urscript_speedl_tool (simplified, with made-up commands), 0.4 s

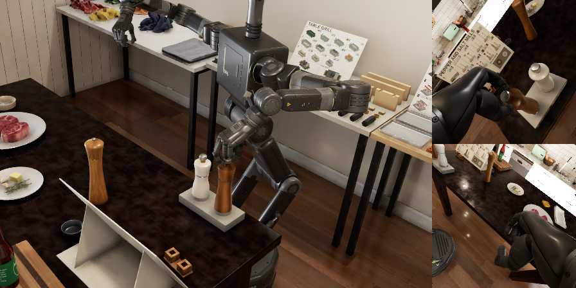R -332 754 2019, 23 97 -11, -41 0 -91, 15, tips 17 26 107, 18 68 107, 6 44 74, -10 40 66, -21 39 60. L 92 816 1255, 0 100 0, 93 0 36, 31, tips 15 -24 124, 24 -69 126, 6 -70 125, -10 -40 66, -21 -39 59. Base. Camera 1056, 3 52 85, 100 -7 0

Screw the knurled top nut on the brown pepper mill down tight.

right: speedl(in_tool([0.000, 0.000, 0.000, 0.00, 0.00, 0.00]), a=5)
right: rq_move(214)
right: set_thumb([0.000, 0.000, 0.000])
right: set_index([0.000, 0.000, 0.000])
right: set_middle([0.000, 0.000, 0.000])
right: set_ring([0.000, 0.000, 0.000])
right: set_little([0.000, 0.000, 0.000])
left: speedl(in_tool([0.000, -0.001, 0.000, 0.00, 0.00, -1.69]), a=5)
left: rq_move(173)
left: set_thumb([0.000, 0.000, 0.000])
left: set_index([0.000, 0.000, 0.000])
left: set_middle([0.000, 0.000, 0.000])
left: set_ring([0.000, 0.000, 0.000])
left: set_little([0.000, 0.000, 0.000])
set_base([0.000, 0.000, 0.000])
